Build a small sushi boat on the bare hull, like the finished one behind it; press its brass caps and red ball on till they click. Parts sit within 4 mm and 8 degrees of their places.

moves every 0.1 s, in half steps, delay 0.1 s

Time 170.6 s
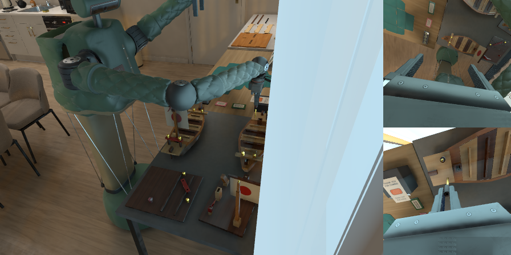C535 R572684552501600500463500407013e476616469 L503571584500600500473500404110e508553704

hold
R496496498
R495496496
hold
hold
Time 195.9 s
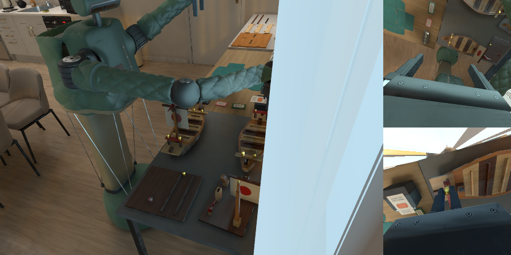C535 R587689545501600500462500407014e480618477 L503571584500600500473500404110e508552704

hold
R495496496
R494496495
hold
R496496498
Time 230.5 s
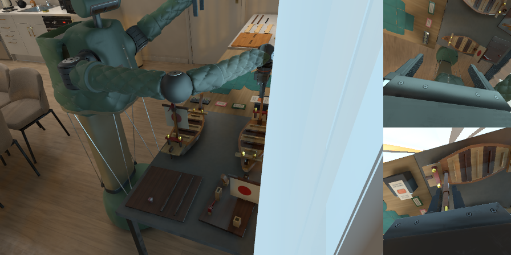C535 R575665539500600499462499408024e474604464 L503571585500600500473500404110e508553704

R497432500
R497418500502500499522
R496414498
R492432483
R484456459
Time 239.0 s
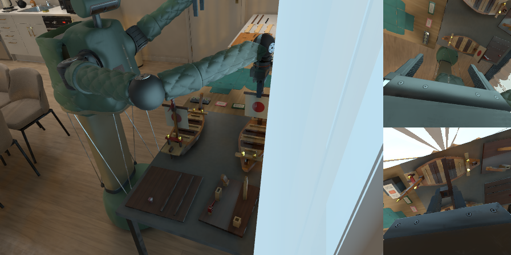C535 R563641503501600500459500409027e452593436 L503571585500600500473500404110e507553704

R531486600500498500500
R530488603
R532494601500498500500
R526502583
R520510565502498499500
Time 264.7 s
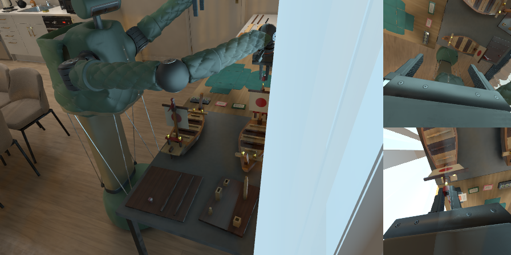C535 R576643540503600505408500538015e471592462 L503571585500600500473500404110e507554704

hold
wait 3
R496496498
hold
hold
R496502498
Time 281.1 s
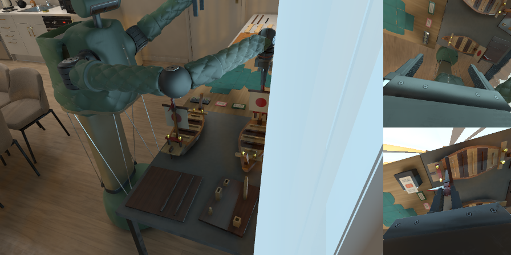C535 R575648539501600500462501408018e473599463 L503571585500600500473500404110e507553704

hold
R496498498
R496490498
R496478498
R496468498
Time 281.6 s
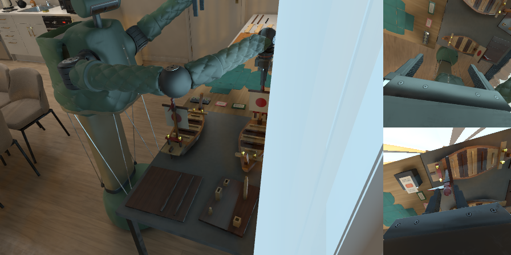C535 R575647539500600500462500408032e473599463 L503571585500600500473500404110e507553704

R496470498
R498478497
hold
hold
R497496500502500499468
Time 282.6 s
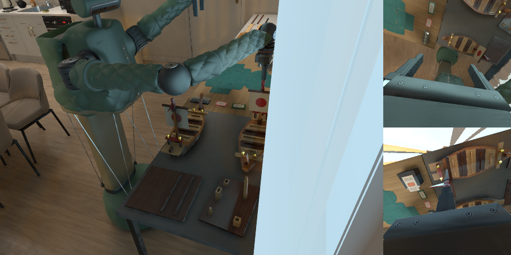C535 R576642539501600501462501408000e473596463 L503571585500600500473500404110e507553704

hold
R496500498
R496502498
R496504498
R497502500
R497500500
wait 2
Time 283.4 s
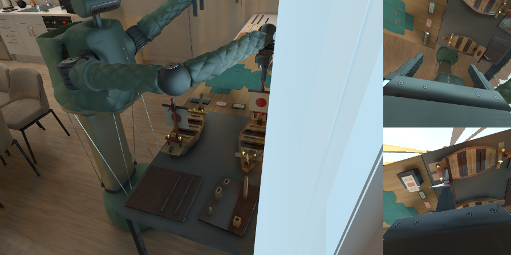C535 R576643539501600501462501408000e473597463 L503571585500600500473500404110e507553704

R497508500
R497514500
R497520500
R497526500
R497526500498500501500
hold
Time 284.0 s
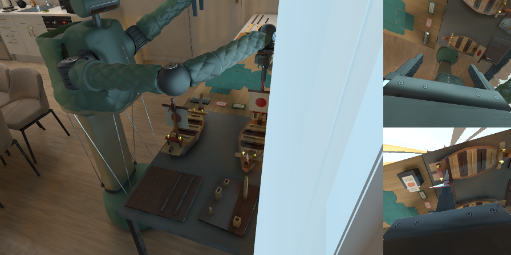C535 R575643539502600501462502408000e473597463 L502571585500600500473500404110e508553704

hold
hold
hold
hold
R496510498
R496492498498500501540
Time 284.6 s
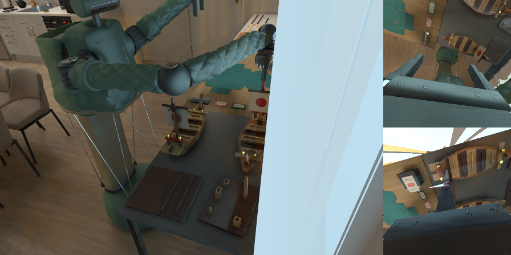C535 R576643539501600501462501408000e473597464 L503571585500600500473500404110e508553704

R493460500500500500540
R484426502500500500540
R462414506500500500540
R440426513500498500540
R424446515500500500540e485478481
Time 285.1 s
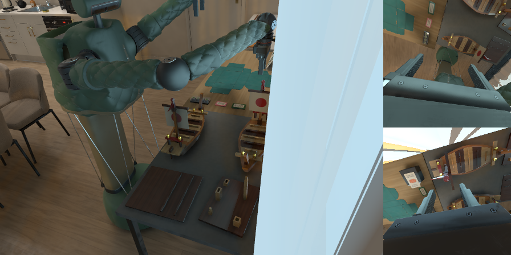C535 R571630540501600500462500408069e472591463 L503571585500600500473500404110e507553704

R418466517500500500531e481484475
R422480517
R429488516
R448492512
R468494507
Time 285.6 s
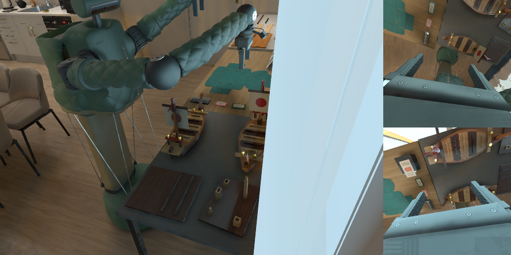C535 R551623545501600500462501407111e465585454 L503571585500600500473500404110e507553704

R482496503
R493498500
hold
hold
hold
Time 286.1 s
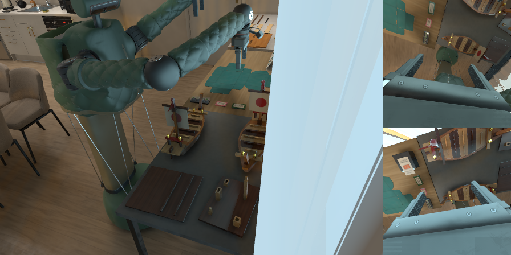C535 R549623546501600500462500407111e464585453 L503571585500600500473500404110e507553704

hold
hold
hold
hold
hold
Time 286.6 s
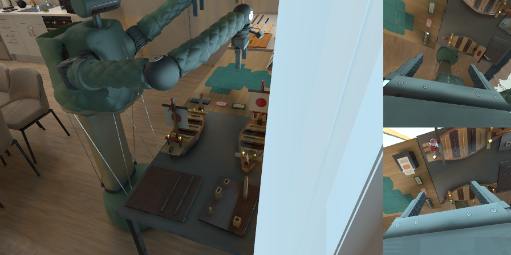C535 R549623546501600500462500407111e464585453 L503571585500600500473500404110e507553704

hold
hold
hold
hold
hold
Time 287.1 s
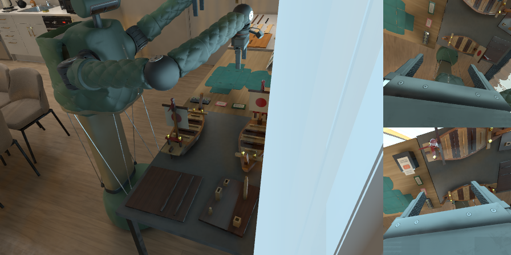C535 R549623546501600500462500407111e464585453 L503571585500600500473500404110e507553704

done
